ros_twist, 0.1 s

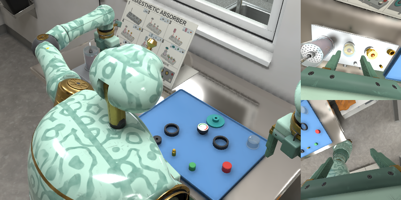R 331 -279 361, 0 0 -100, -5 -100 0, 110. L 383 631 128, 1 0 -100, 15 -99 0, 58. Base. Camera -208 -497 993, 44 61 -66, 81 -58 0

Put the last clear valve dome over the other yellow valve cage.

right_twist: {linear: {x: 0.000, y: 0.000, z: 0.000}, angular: {x: 0.00, y: 0.00, z: 0.00}}
right_gripper: {position: 0.110}
left_twist: {linear: {x: 0.076, y: -0.206, z: 0.048}, angular: {x: 0.01, y: -0.07, z: 0.00}}
left_gripper: {position: 0.060}
cmd_vel: {linear: {x: 0.000, y: 0.000}, angular: {z: 0.00}}
